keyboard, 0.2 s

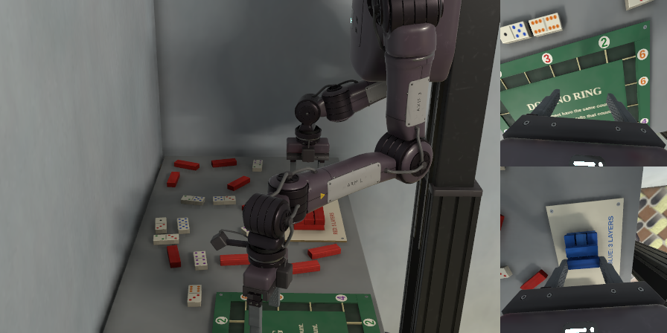R 154 760 1585, 0 100 0, 100 0 -3, 59. L 30 737 970, 0 100 0, 36 0 93, 90. Base. Camera 813, 0 41 91, 100 0 0

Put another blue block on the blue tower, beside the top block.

R> f5 w1 x10
